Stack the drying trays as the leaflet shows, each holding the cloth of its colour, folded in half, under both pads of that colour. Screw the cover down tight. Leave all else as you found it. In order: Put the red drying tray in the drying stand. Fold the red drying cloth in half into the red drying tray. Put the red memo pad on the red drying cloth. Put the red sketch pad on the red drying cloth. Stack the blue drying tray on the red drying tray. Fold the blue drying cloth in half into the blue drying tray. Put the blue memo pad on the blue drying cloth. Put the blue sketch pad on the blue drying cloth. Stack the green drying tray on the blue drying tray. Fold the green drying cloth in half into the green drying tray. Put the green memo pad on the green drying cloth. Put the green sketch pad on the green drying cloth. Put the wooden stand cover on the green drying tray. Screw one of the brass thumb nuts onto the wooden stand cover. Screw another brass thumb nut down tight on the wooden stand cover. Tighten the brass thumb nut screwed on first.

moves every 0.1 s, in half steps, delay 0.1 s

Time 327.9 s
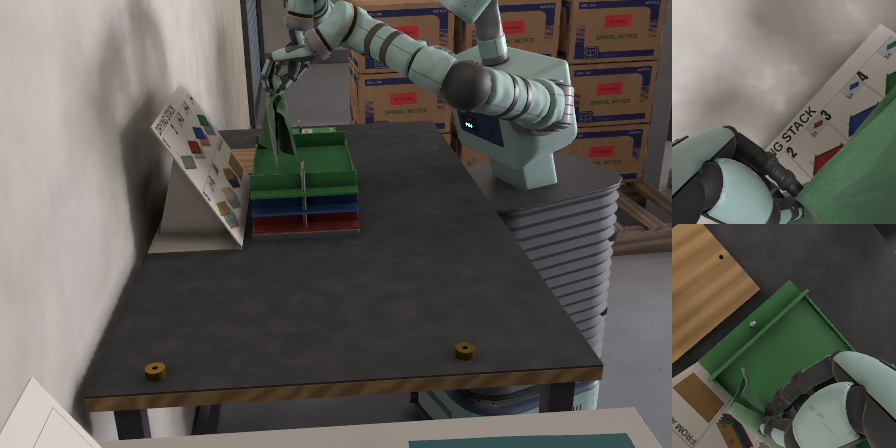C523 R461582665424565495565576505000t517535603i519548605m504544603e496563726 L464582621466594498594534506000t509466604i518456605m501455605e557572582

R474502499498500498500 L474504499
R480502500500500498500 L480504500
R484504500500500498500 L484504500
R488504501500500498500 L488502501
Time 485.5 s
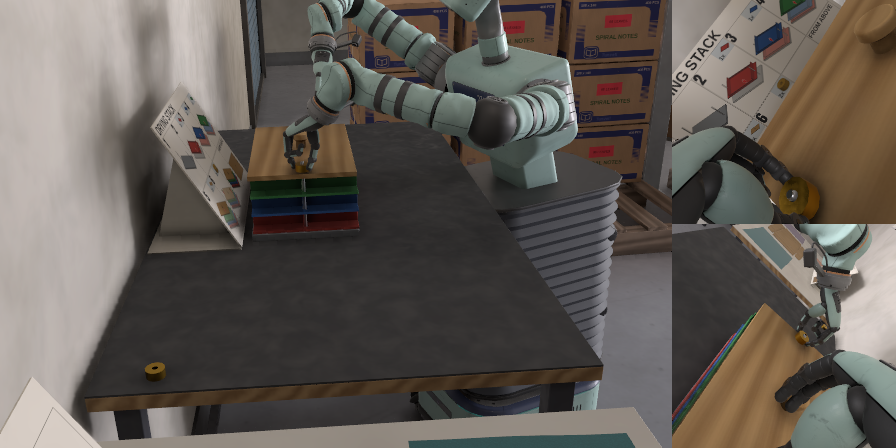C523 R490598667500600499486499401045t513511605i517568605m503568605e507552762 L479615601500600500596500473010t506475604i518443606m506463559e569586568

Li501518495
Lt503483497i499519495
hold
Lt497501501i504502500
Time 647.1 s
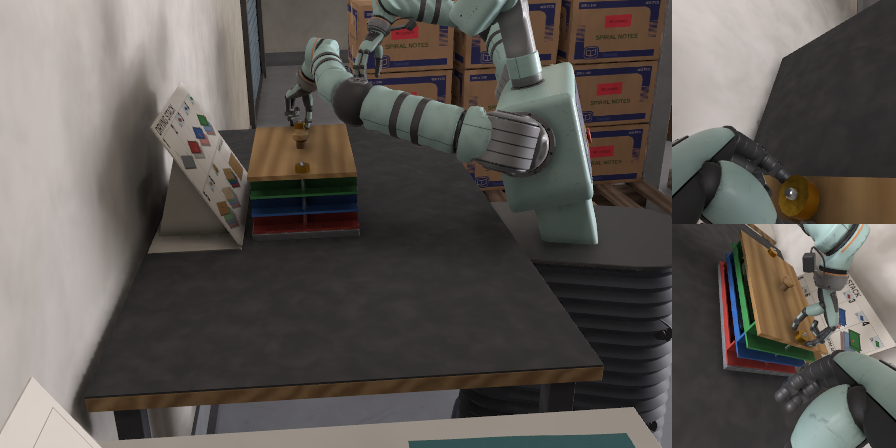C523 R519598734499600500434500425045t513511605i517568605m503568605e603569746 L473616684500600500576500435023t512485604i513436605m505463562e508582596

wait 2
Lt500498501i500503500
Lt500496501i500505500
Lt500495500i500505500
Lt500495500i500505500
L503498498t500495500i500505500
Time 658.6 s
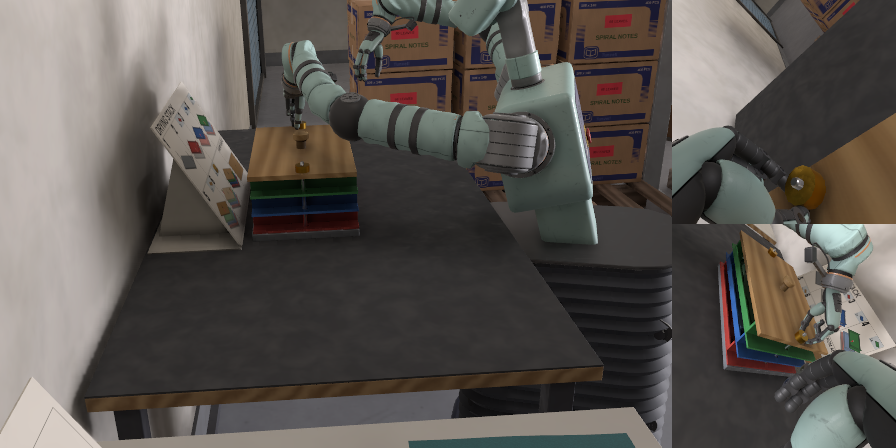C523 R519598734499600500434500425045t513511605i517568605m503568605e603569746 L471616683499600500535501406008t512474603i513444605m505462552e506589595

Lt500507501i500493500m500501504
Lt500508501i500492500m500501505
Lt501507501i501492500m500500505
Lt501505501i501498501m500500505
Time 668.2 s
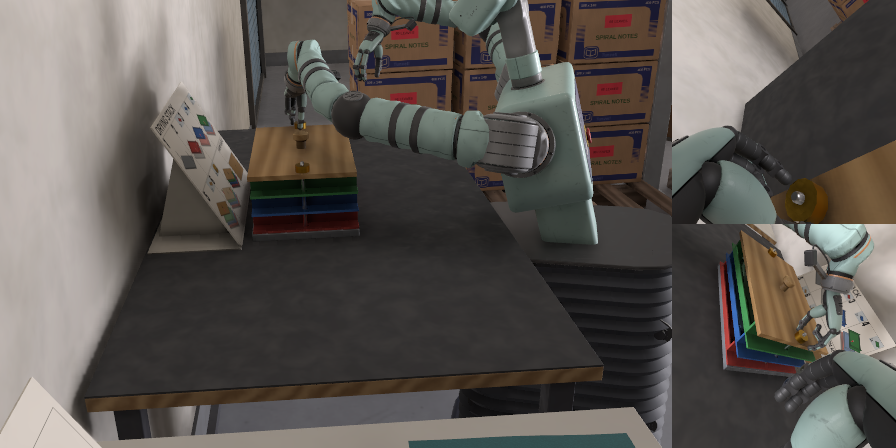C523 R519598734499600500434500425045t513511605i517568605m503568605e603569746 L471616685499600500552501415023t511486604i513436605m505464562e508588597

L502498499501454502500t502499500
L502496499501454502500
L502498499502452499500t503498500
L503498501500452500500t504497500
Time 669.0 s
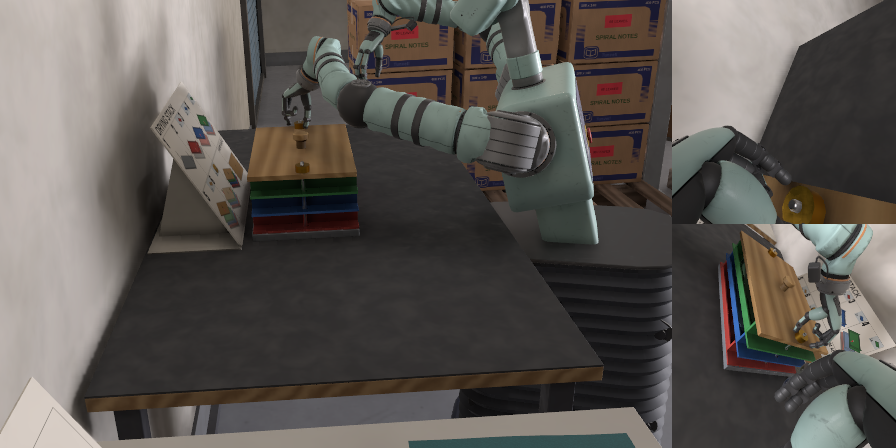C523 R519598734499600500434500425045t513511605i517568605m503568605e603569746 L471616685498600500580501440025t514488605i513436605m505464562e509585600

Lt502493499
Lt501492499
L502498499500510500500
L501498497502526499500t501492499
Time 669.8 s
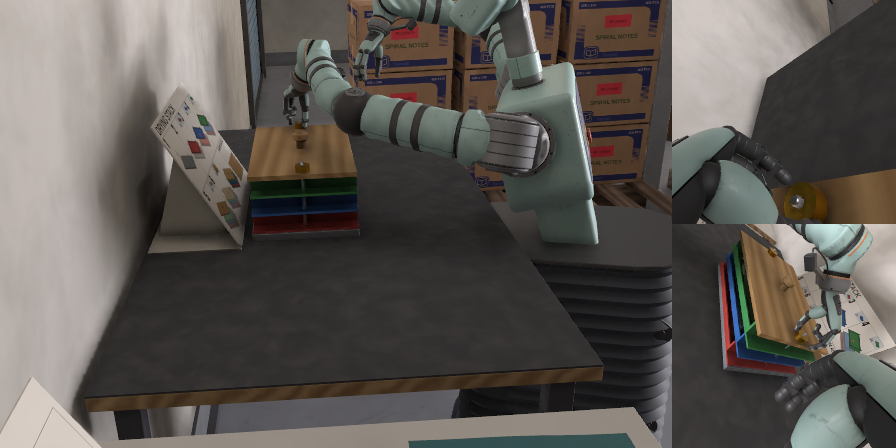C523 R519598734499600500434500425045t513511605i517568605m503568605e603569746 L471616685499600501558502419023t516486605i513436605m505464562e508588597

L498498497500530500500t496491499
L498498497500516500500
Lt496491499
Lt495491499
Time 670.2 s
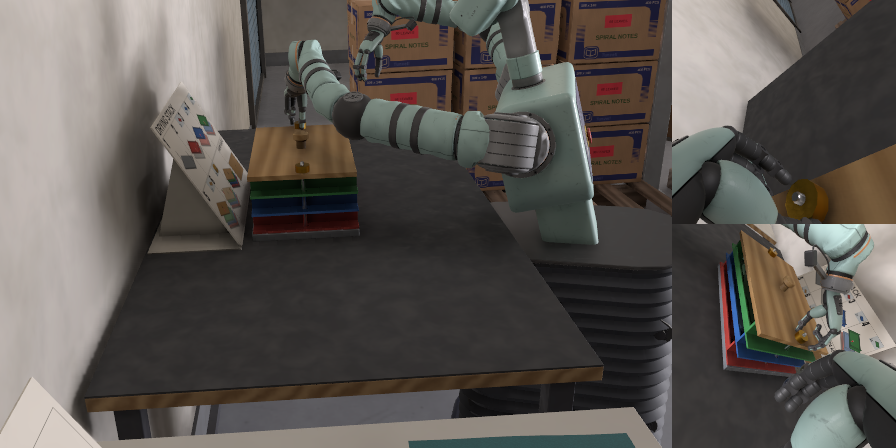C523 R519598734499600500434500425045t513511605i517568605m503568605e603569746 L471616685499600501547501412022t515485605i513436605m505464562e508589597

hold
L501498497t497497499i500504500
Lt498499499
L500498496i500504500
Lt499499500i500504500
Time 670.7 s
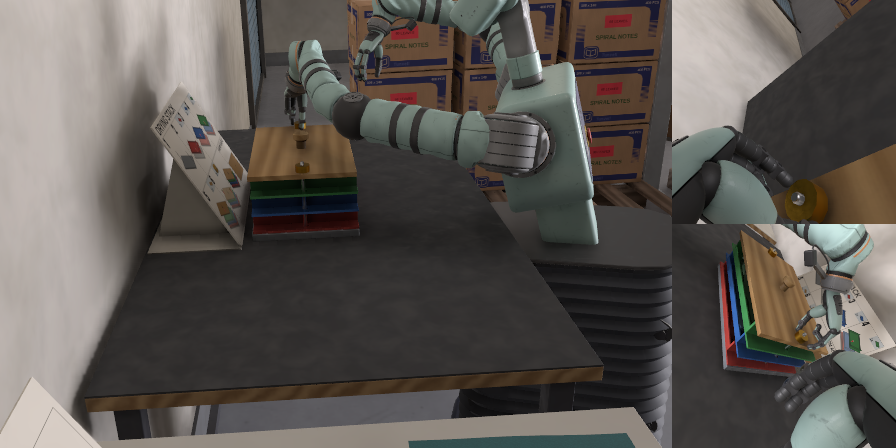C523 R519598734499600500434500425045t513511605i517568605m503568605e603569746 L471616685499600501547501412022t514486604i513440605m505464562e508589597

L502496496t499500500i500504500
Li500504500
Li500504500
Li500504500
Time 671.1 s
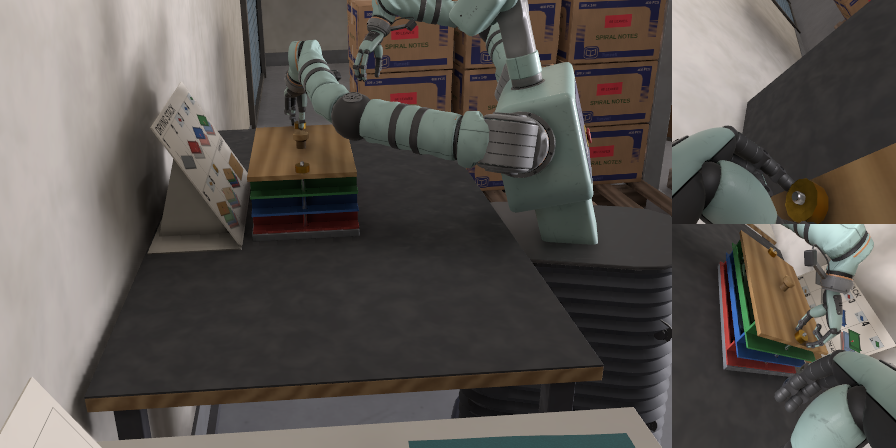C523 R519598734499600500434500425045t513511605i517568605m503568605e603569746 L471616685499600501546501411020t513487604i513445605m505464562e507589597

Li500504500
Li500504500
Li500504500
hold
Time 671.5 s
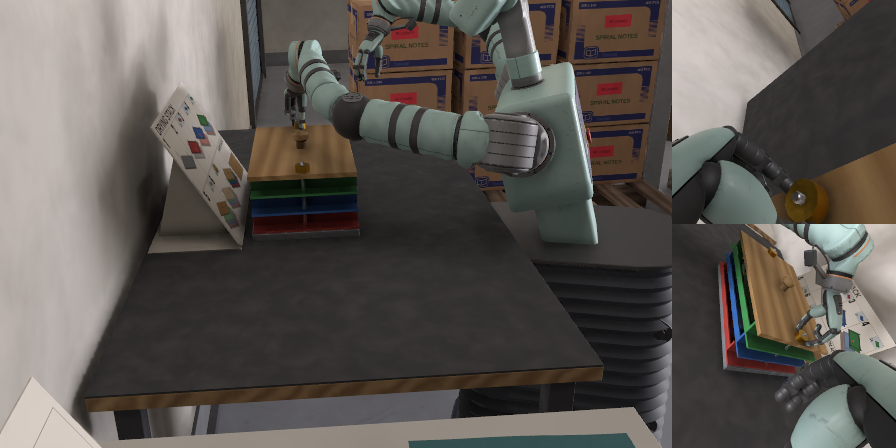C523 R519598734499600500434500425045t513511605i517568605m503568605e603569746 L471616685499600501546501411017t513486604i513449605m505464562e507589597

L502498496t500494500i501503499m500500499
L502500496t500492499i501505498m500500498
Lm500500497
L502502496t500492499i501506498m500500497
L503500498t500491499i501508498m500500497
Lt500490498i501509497m500500497
Lt501489498i502510496
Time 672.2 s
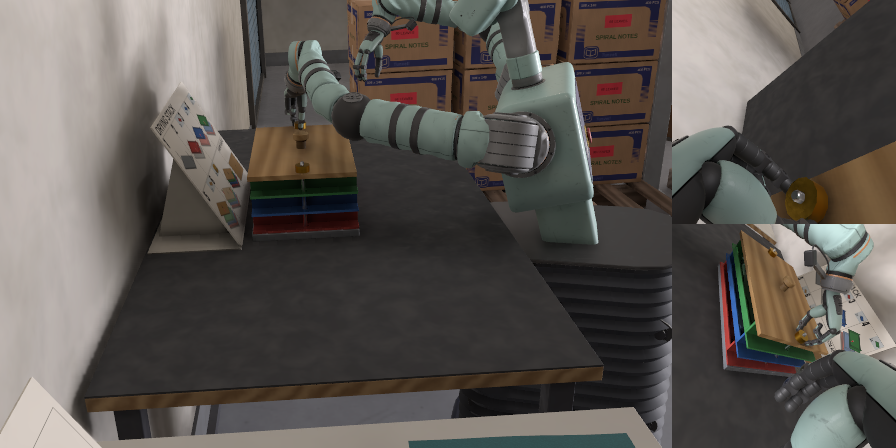C523 R519598734499600500434500425045t513511605i517568605m503568605e603569746 L471616685499600501546501411015t513484604i513450605m506464557e507589597

Lt501487498i502511496m500500497
L503500498i502512496
Lt501486498i502513496m500500498
Lm500500498
L503500498t501486497m500499498
hold
L503500498500500500500
hold
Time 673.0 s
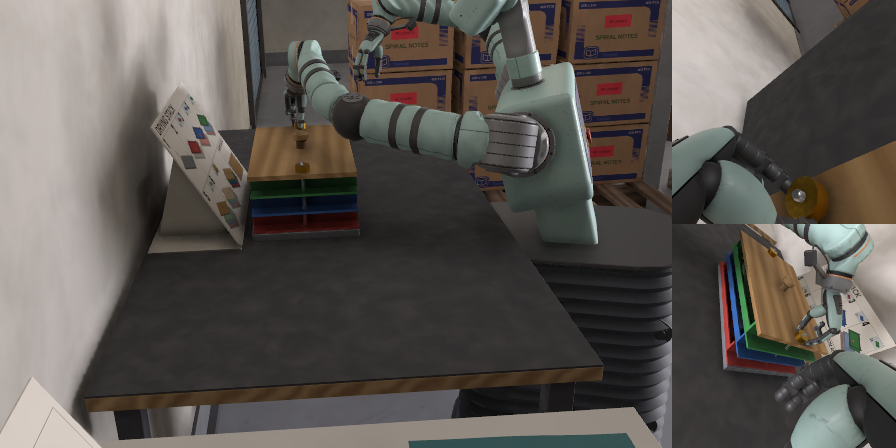C523 R519598734499600500434500425045t513511605i517568605m503568605e603569746 L471616685499600500546501411014t513483604i513450605m506463553e507589597

hold
L502500499502506499500
L502500499500514500500
L503498498500520500500t502486497i502513495
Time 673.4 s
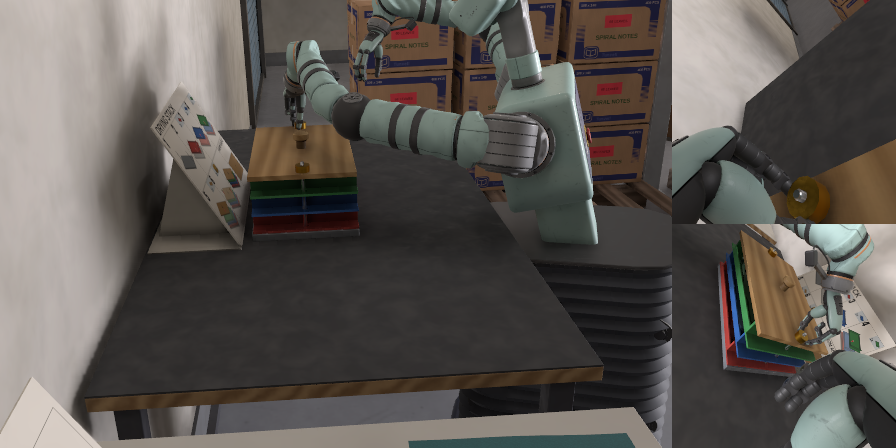C523 R519598734499600500434500425045t513511605i517568605m503568605e603569746 L470616685499600500542501409012t512481604i513452605m506463553e508590598

L503498498500518500500
hold
hold
hold
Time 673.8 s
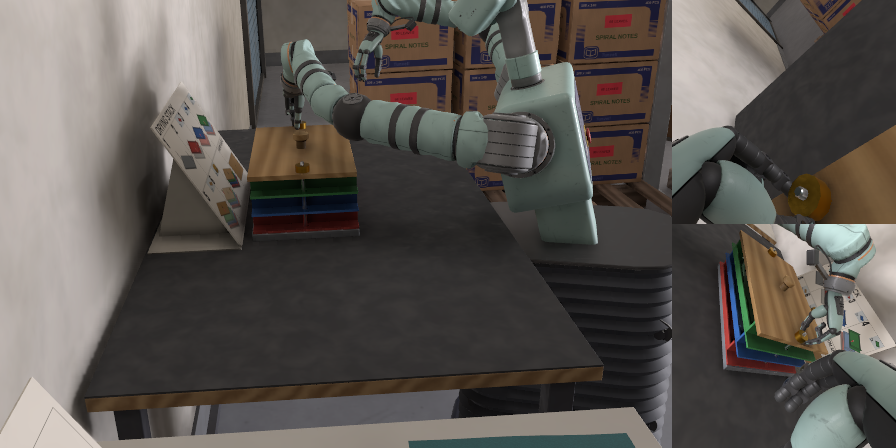C523 R519598734499600500434500425045t513511605i517568605m503568605e603569746 L470616685499600500535501406010t512480604i513452605m506463553e508590598

L502496496t501494499i501506498
Lt500501500i500501500
L505496497i500499500
Lt500502500i500498500
Lt501502500i500498500
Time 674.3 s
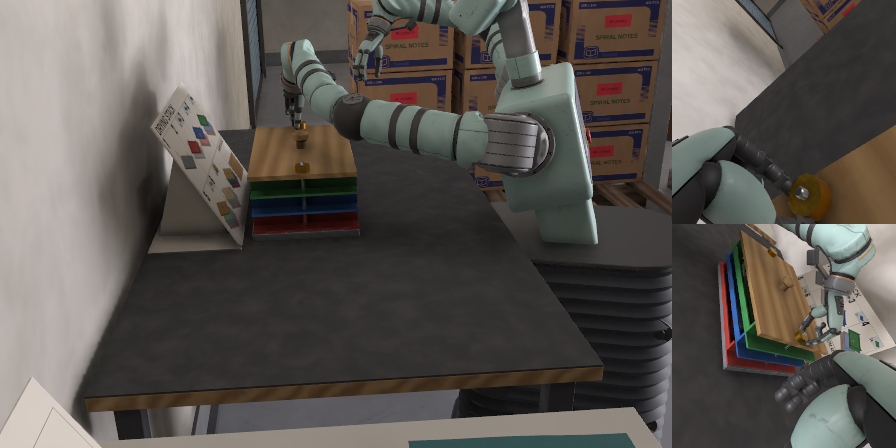C523 R519598734499600500434500425045t513511605i517568605m503568605e603569746 L470616685499600500535501406013t512482604i513450605m506463553e508590598

Lt501503500i500497500
Lt501507500i500487500m500500502
Li499485500m500501506
Lt500503501i499490500m500500505
Lt500500501i500497500m500500505
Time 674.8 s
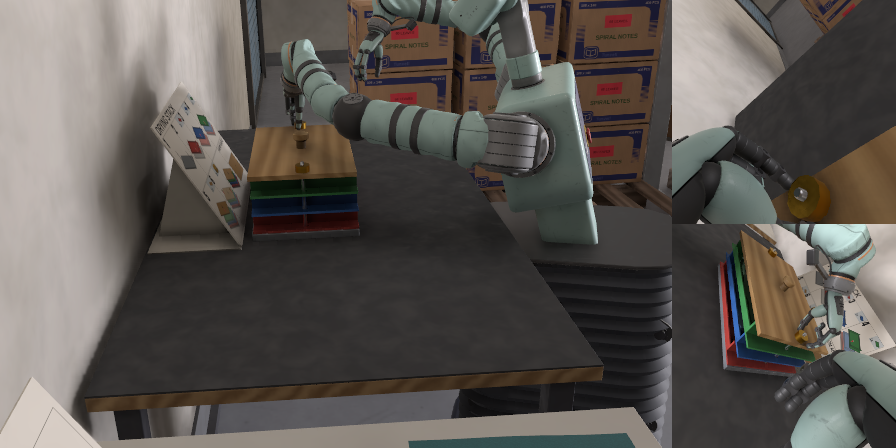C523 R519598734499600500434500425045t513511605i517568605m503568605e603569746 L470616685499600500535501406025t513488604i513437605m506463557e508590598

Lt500497500m500500504
Lt500497500
hold
Lm500500501
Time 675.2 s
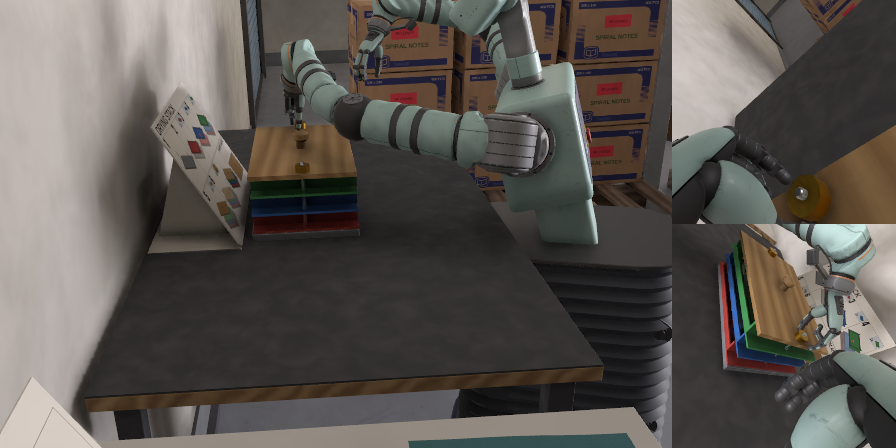C523 R519598734499600500434500425045t513511605i517568605m503568605e603569746 L470616685499600500535501406023t513485604i513436605m506463562e508590598

hold
Lt500499500
L503498498500486500500
L503498498500462500500
L506498498500446500500
L507498500500440500500t501499500
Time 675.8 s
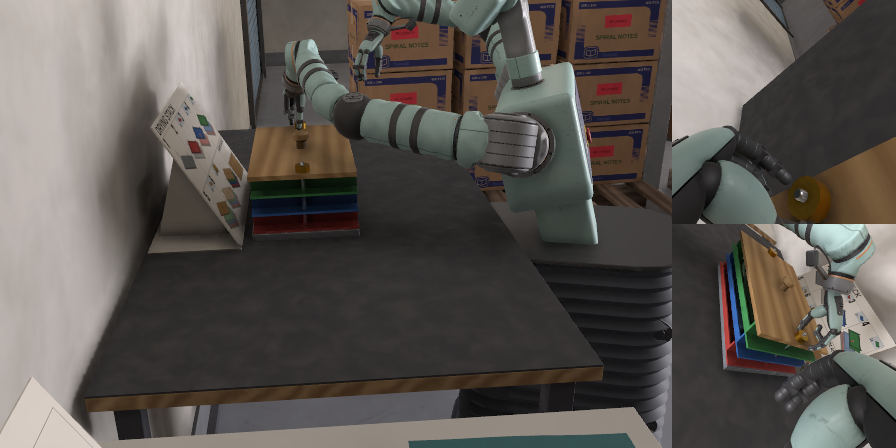C523 R519598734499600500434500425045t513511605i517568605m503568605e603569746 L470616685499600500552500415023t512485604i513436605m506463562e508588598

L506498501501438502500t502499500
L504498502501438502500t504498500
L504498502500454500500
L506496501500478500500t506496500
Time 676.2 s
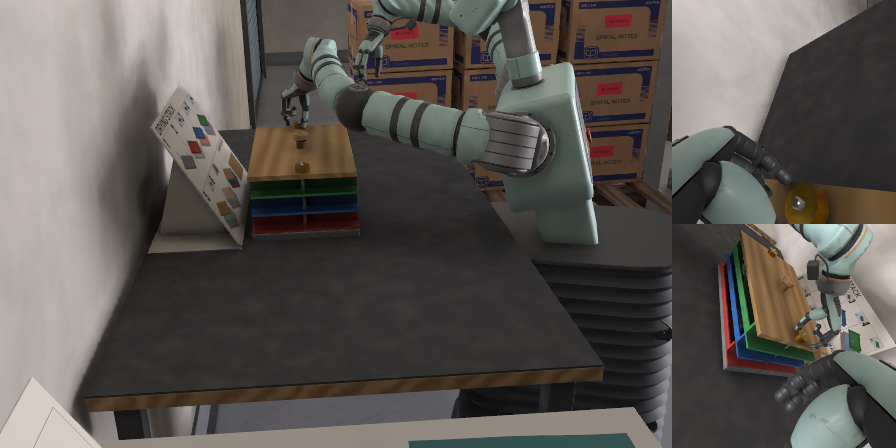C523 R519598734499600500434500425045t513511605i517568605m503568605e603569746 L471616685499600500584501446025t509487604i513436605m506463562e511585602

L506496501t507495500
L501498497500504500500t507494500
Lt507493500
Lt506492500
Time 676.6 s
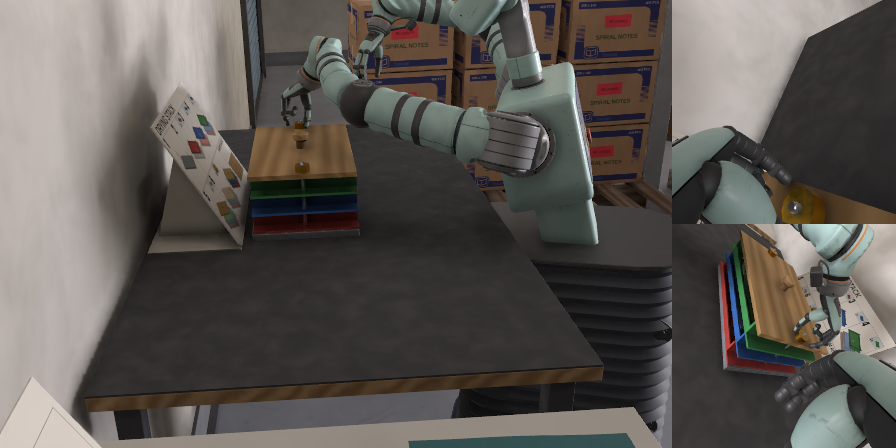C523 R519598734499600500434500425045t513511605i517568605m503568605e603569746 L471616685499600500586501449026t512489605i513436605m506463562e511585602

hold
Lt505491499
L502498499500502500500t505499499i500493500
L502498499500506500500t505502500i500490500
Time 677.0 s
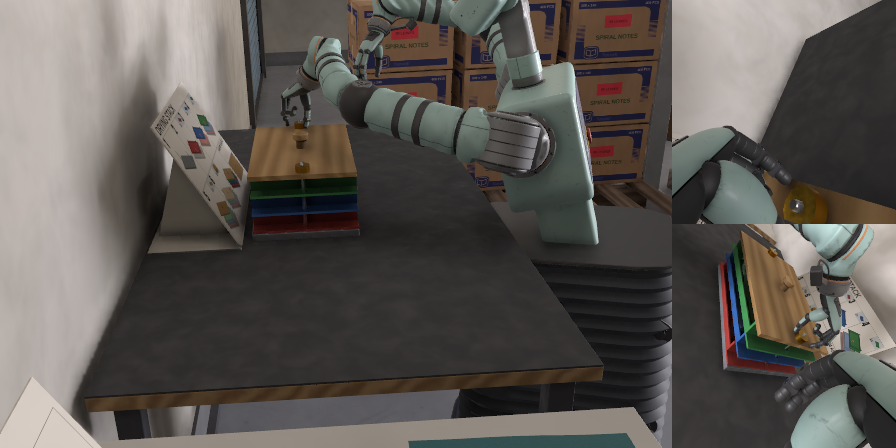C523 R519598734499600500434500425045t513511605i517568605m503568605e603569746 L471616685499600500586501449027t513489605i513435605m506463562e511585602

L502498499500508500500t504503500i500492500
L501498497500508500500t502503500
L502498496500508500500t501503500
L502496496500508500500t499503500
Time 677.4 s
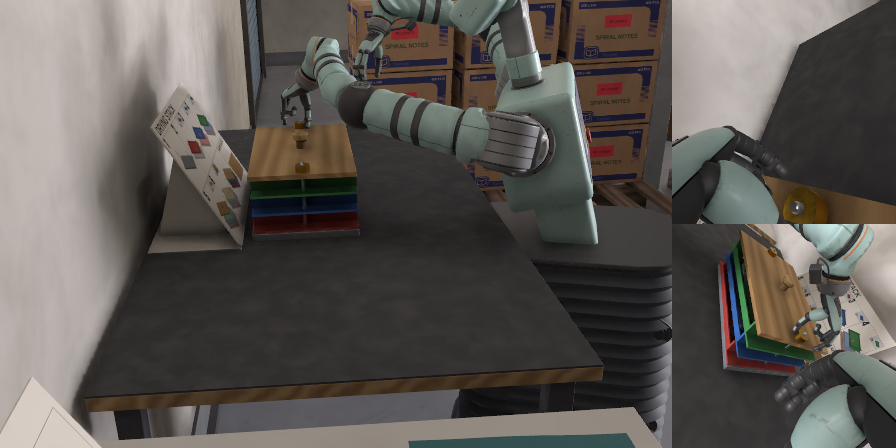C523 R519598734499600500434500425045t513511605i517568605m503568605e603569746 L471616686499600499583500444035t517492605i513427605m506463562e510585601

L502496496500508500500t498503500
L502498496501510502500t497502500
L502498496501510502500t497501500
L502496496500506500500
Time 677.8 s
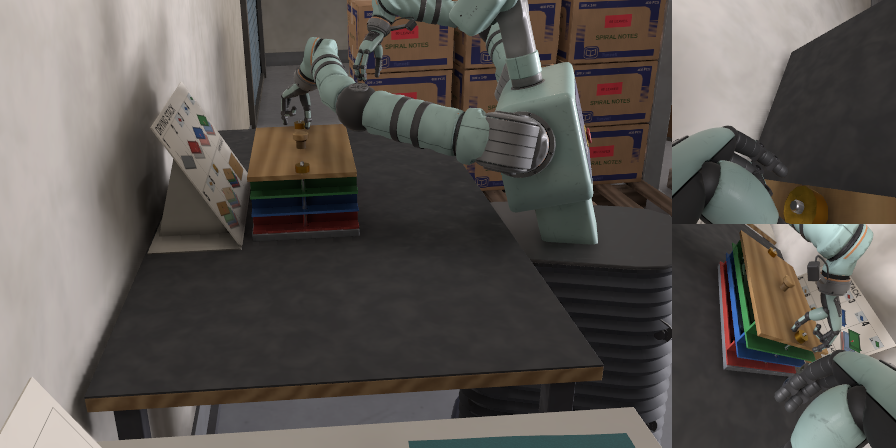C523 R519598734499600500434500425045t513511605i517568605m503568605e603569746 L471616686499600500578501438037t515495605i513427605m506463562e509586600

Lt497500500
hold
Lt499500500
hold
hold
Lt501500500
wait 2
L502496496500494500500
